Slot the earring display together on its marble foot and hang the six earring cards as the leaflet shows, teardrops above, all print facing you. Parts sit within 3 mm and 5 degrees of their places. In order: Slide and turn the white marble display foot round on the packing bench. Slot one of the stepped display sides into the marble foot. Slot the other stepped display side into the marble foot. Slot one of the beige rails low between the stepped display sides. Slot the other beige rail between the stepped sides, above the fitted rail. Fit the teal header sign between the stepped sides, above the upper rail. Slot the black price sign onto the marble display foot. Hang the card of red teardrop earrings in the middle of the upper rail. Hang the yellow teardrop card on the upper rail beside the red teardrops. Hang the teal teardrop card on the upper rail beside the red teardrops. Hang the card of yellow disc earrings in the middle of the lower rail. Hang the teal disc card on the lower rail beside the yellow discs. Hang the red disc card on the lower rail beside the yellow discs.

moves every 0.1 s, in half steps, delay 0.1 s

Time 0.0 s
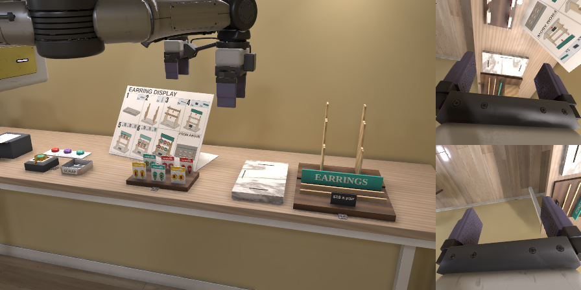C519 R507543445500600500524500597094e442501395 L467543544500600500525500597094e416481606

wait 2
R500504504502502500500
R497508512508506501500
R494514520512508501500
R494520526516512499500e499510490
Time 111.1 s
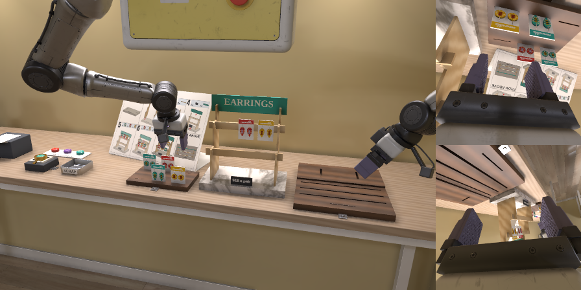C519 R598591470455582537436499423094e649487417 L462598527509594532403500525059e383532498

L435556507
L464550503
L486530501
L496510500498500502500
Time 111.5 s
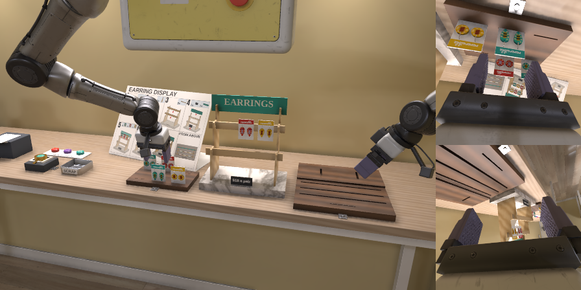C519 R598591470455582537436499423094e649487416 L450609528509594532403500525059e377527494

hold
L502500500500500500500
hold
hold
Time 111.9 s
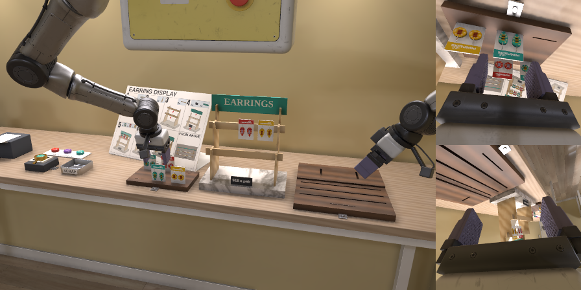C519 R598591470455582537436499423094e649487416 L450610528508595532403500525059e377528494

L502512500
L502526500
L500530500
L500526500
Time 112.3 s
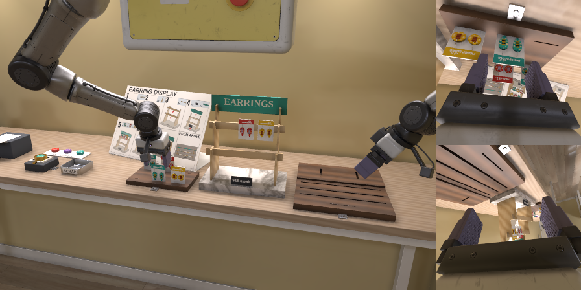C519 R598591470455582537436499423094e649488416 L451613528508595532403500525059e378529494

L500516500
hold
hold
L498498500500500500495
hold
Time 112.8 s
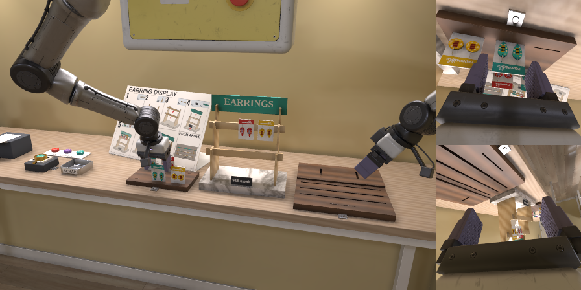C519 R598591470455582537436499423094e649487416 L450616528508594532403500525059e379531493

L500500500
hold
L500500500500500500495
hold
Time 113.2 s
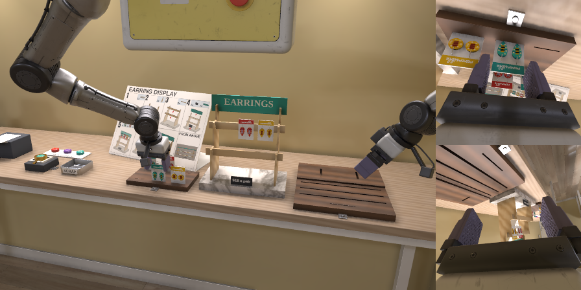C519 R598591470455582537436499423094e649487416 L450616528508595532403500525054e379531493

L500496502500500500495
L502480502
L507458509
L522436524
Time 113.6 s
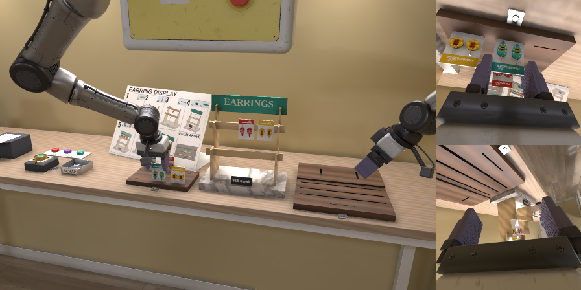C519 R598591470455582537436499423094e649487416 L450614528508595532403500525049e378530493

L541424535500498500500e513486535
L564422525e529498540
L582426506e541514537
L591430489502498500500e553528534
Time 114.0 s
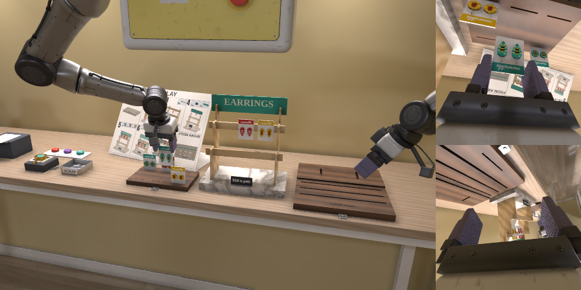C519 R598591470455582537436500423094e649487417 L458599534508594532403500525049e380528499

L594430483e561532535
L594434477e571534536
L594438477500498500500e581536536
L598442478e594536535
